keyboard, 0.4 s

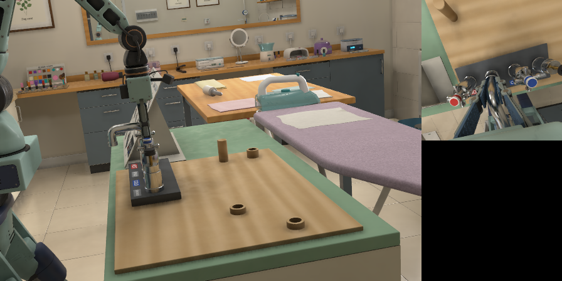R -207 319 1331, 1 100 1, 17 1 -98, 22. Base. Camera 436, -2 24 97, 99 10 0

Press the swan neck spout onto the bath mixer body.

> r2 s1 x10
